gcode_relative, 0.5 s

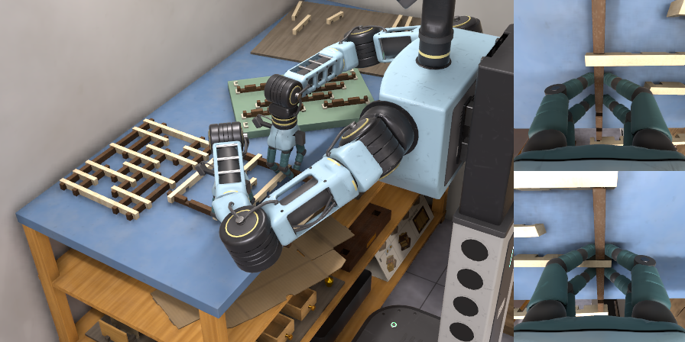R 388 27 818, 0 1 -100, -5 -100 -1, 5, tips 19 -10 130, 19 12 130, -19 12 130, -19 -10 130. L 396 245 819, 0 0 -100, -4 -100 0, 5, tips 19 10 130, 19 -11 131, -19 -11 131, -19 11 131. Base. Camera -385 1265 1911, 46 -66 -60, -84 -53 -6

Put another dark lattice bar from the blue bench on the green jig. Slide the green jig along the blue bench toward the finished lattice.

T1 G91 G1 X0.6 Y0.1 Z20.5 A0.0 B0.0 C0.0 S0.0
T2 G91 G1 X2.8 Y1.7 Z20.8 A0.0 B0.1 C-0.5 S0.0
